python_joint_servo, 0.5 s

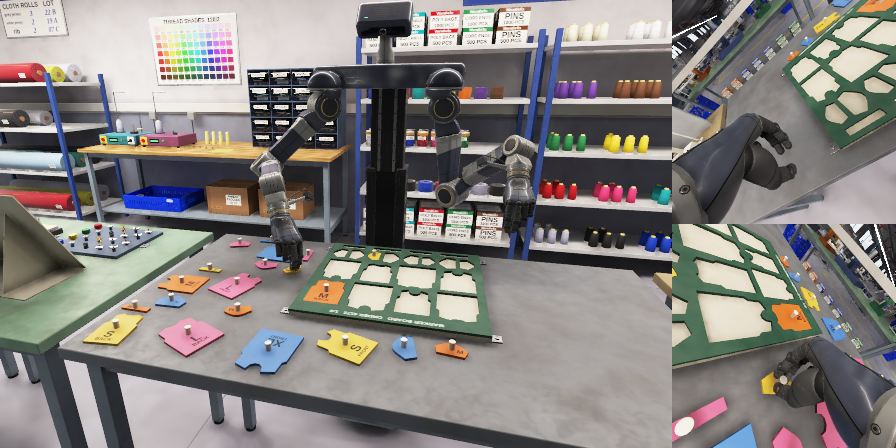R joints 51 48 -81 78 59 -53 -20, 551 -170 28, 0 0 -100, 76 64 0, 4, tips 15 36 124, 24 55 126, 6 57 126, -10 40 64, -21 39 57. L joints 90 13 -37 115 36 -97 -38, 343 420 118, 0 0 -100, -100 0 0, 21, tips 15 -28 125, 23 -65 125, 6 -65 125, -10 -41 66, -21 -39 60. Torso joints 666. Base. Camera 1535 224 513, -91 -25 -33, -26 97 -1
right.servo_j([0.885, 0.831, -1.417, 1.359, 1.022, -0.919, -0.347])
right.gripper.move(0.004)
right.move_thumb(0.015, 0.036, 0.124)
right.move_index(0.024, 0.055, 0.126)
right.move_middle(0.006, 0.057, 0.126)
right.move_ring(-0.010, 0.040, 0.064)
right.move_little(-0.021, 0.039, 0.057)
left.servo_j([1.567, 0.218, -0.642, 2.004, 0.628, -1.693, -0.671])
left.gripper.move(0.021)
left.move_thumb(0.015, -0.028, 0.125)
left.move_index(0.023, -0.065, 0.125)
left.move_middle(0.006, -0.065, 0.125)
left.move_ring(-0.010, -0.041, 0.066)
left.move_little(-0.021, -0.039, 0.060)
torso.move(0.666)
base.move(0.000, 0.000, 0.000)

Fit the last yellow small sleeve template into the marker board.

right.servo_j([0.801, 0.861, -1.409, 1.532, 0.962, -1.015, -0.166])
right.gripper.move(0.000)
right.move_thumb(0.015, 0.041, 0.124)
right.move_index(0.023, 0.051, 0.125)
right.move_middle(0.006, 0.052, 0.124)
right.move_ring(-0.010, 0.041, 0.060)
right.move_little(-0.020, 0.040, 0.055)
left.servo_j([1.568, 0.215, -0.643, 2.002, 0.626, -1.690, -0.674])
left.move_thumb(0.015, -0.029, 0.124)
left.move_index(0.023, -0.064, 0.125)
left.move_middle(0.006, -0.064, 0.125)
left.move_little(-0.021, -0.039, 0.059)
torso.move(0.667)
